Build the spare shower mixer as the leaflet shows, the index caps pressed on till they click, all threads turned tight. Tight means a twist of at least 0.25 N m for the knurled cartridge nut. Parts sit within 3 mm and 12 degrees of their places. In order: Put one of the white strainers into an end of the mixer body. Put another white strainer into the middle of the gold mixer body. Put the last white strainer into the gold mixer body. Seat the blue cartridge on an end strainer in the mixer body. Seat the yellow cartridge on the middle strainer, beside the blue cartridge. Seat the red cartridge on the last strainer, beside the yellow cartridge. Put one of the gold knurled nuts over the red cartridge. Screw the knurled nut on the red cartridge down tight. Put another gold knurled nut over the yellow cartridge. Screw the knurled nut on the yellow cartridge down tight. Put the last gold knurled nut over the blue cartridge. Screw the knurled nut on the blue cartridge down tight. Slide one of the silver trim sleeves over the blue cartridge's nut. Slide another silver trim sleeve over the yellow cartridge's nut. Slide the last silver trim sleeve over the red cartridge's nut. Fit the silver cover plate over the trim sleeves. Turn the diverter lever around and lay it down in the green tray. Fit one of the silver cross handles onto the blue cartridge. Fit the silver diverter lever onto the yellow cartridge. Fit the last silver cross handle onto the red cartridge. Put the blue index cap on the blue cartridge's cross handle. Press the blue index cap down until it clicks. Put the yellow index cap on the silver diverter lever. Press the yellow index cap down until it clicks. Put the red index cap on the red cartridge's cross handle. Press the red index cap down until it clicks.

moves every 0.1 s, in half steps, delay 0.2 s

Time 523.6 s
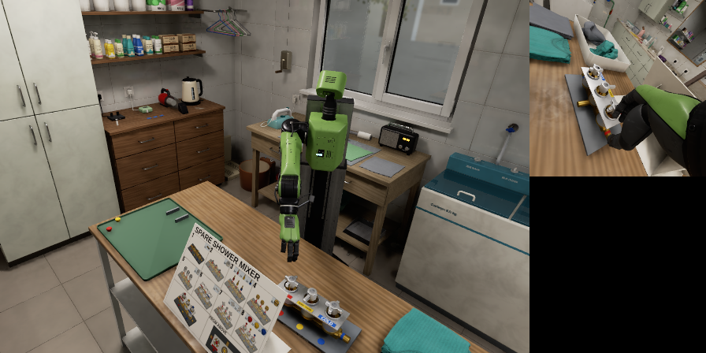C528 R528694482500600500499500400032t515523624i524570625m506571625r490540566e532679571

R417500549500524500500
R413500551500528500500
R411500551502530500500
R411500551502530500500
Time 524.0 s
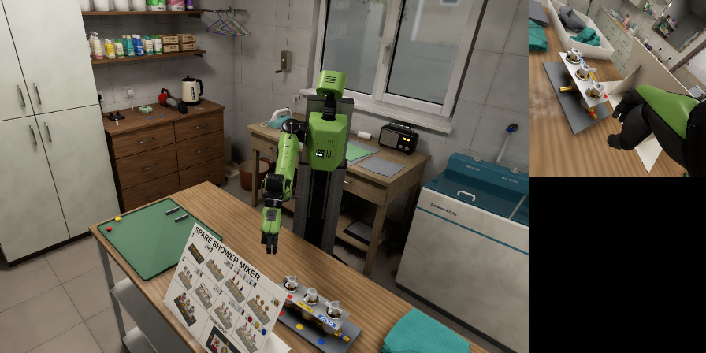C528 R512695492500600499482499402032t515523624i524570625m506571625r490540566e524686575

R411500551500532500500
R411500551500532500500
R409500551502534500500
R409500551502534500500
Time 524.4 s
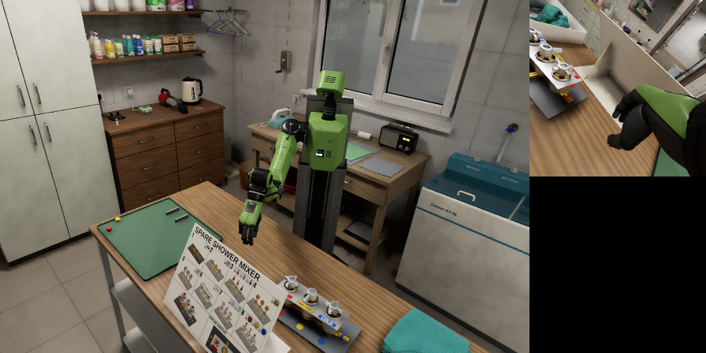C528 R493695503500600499459499409032t515523624i524570625m506571625r490540566e513692581

R413500551500534500500
R415500551500534500500
R415500551502534500500
R415500551500534500500
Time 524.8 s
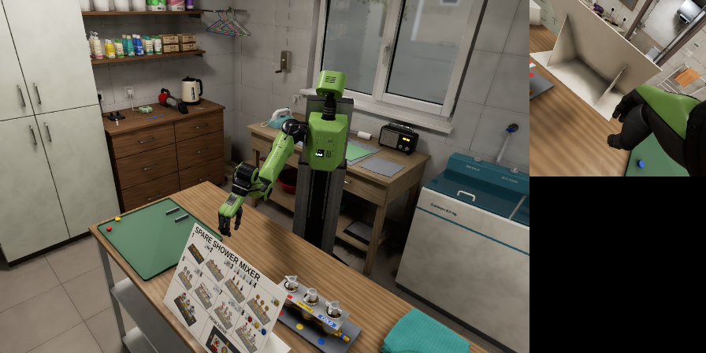C528 R474695513500600499437500422032t515523624i524570625m506571625r490540566e501693587

R415502551500536500500
R417500549500536500500
R419500549502534500500
R423500547502530500500
